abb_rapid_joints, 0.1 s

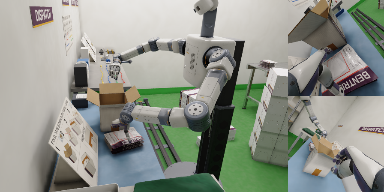R joints 78 70 -101 70 -7 71 71, 532 -361 233, 15 58 -80, 19 78 60, 16, tips 15 31 124, 21 62 126, 4 62 125, -12 63 122, -28 65 109. L joints 49 41 -68 86 86 -51 -44, 539 137 57, 0 0 -100, -27 96 0, 96, tips 15 36 106, 21 -129 107, 4 -130 108, -13 -131 104, -30 -123 85. Torso joints 740. Base. Camera 655 1118 702, -21 -90 -38, -98 21 3
T_ROB_R: MoveAbsJ [77.6,69.8,-100.6,69.8,-6.8,71.4,70.9], vmax, fine, tool0;
T_ROB_R: g_MoveTo 15.7;
T_ROB_R: Set_thumb [15.1,31.4,124.4];
T_ROB_R: Set_index [21.0,61.9,125.5];
T_ROB_R: Set_middle [4.1,62.3,125.1];
T_ROB_R: Set_ring [-12.5,62.6,121.8];
T_ROB_R: Set_little [-27.7,64.6,109.2];
T_ROB_L: MoveAbsJ [49.1,41.5,-68.3,86.1,85.9,-51.4,-43.6], vmax, fine, tool0;
T_ROB_L: g_MoveTo 96.0;
T_ROB_L: Set_thumb [15.1,36.3,106.4];
T_ROB_L: Set_index [21.1,-129.5,106.8];
T_ROB_L: Set_middle [3.7,-130.4,107.7];
T_ROB_L: Set_ring [-12.6,-130.6,104.2];
T_ROB_L: Set_little [-30.1,-123.4,85.5];
Set_torso [740.1];
Set_base [0.0,0.0,0.0];

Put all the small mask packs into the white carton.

T_ROB_R: MoveAbsJ [77.6,69.9,-100.6,69.9,-6.8,71.4,70.9], vmax, fine, tool0;
T_ROB_R: Set_thumb [15.1,31.2,124.5];
T_ROB_R: Set_index [20.9,62.4,125.4];
T_ROB_R: Set_ring [-12.5,62.5,121.9];
T_ROB_R: Set_little [-27.4,65.3,109.0];
T_ROB_L: MoveAbsJ [45.6,38.7,-68.4,80.3,85.9,-48.2,-48.8], vmax, fine, tool0;
T_ROB_L: Set_thumb [14.6,36.0,106.1];
T_ROB_L: Set_index [21.0,-129.5,106.8];
T_ROB_L: Set_little [-30.3,-125.1,83.2];
Set_base [0.0,0.2,0.0];
